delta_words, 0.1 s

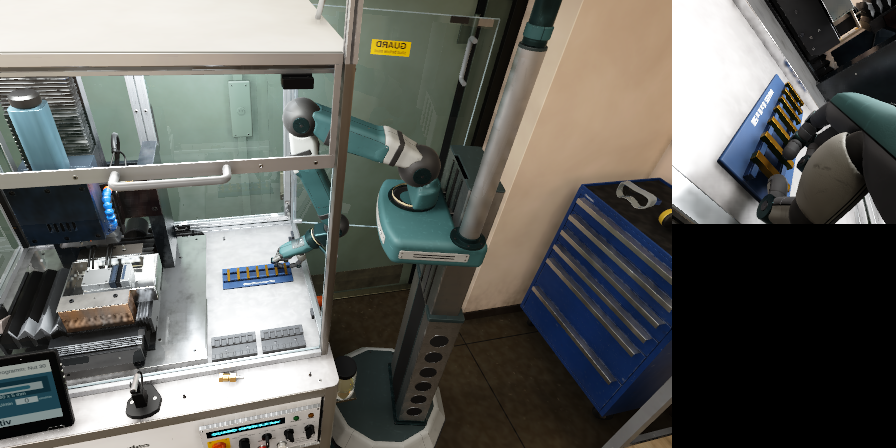R -96 974 1004, -24 96 16, -95 -20 -22, 10, tips 17 29 106, 18 64 107, 7 43 74. Base. Camera 1958, 4 62 79, 100 -7 0

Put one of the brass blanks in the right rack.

R left 1 down 3 near 1 tipaway 0 close 2t500502500i500498500m500500500 B500500500
